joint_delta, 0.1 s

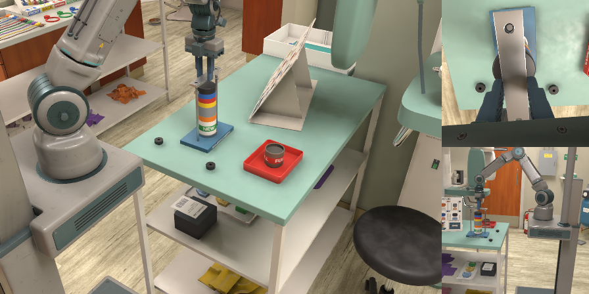R joints 30 33 33 103 -23 50 12, 561 -44 234, 0 0 -100, 3 -100 0, 27. Torso joints 604. Base. Camera -455 -750 820, 69 44 -57, 54 -84 0

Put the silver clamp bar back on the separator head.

R498505497502497494502488 B500500500
